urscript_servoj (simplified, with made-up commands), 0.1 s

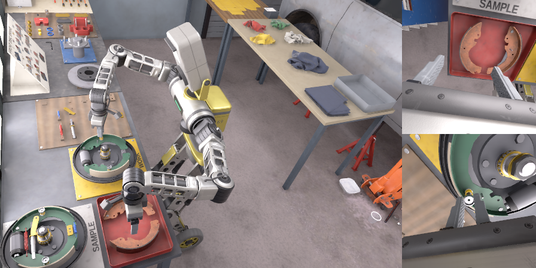R joints 106 21 -101 92 -75 84 -90, 446 -51 129, 0 0 -100, 36 93 0, 19. L joints 126 72 -113 86 -80 103 9, 421 454 206, 0 0 -100, -7 -100 0, 90. Torso joints 364. Base. Camera 572 998 1165, -38 -62 -68, -91 36 18
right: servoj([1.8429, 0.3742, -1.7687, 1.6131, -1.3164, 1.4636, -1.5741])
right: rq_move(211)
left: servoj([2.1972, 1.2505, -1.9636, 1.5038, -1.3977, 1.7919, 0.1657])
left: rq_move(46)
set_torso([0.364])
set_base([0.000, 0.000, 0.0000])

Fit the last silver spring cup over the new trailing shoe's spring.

right: servoj([1.8385, 0.3740, -1.7714, 1.6142, -1.3207, 1.4594, -1.5733])
right: rq_move(255)
set_base([0.000, 0.000, -0.0002])
